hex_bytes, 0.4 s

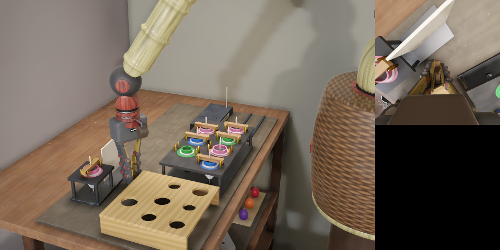R -156 647 1083, 1 100 0, 81 0 59, 13. Base. Camera 687, 0 41 91, 100 0 0

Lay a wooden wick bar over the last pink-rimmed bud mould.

86185A8008017F8B7DF06800800800
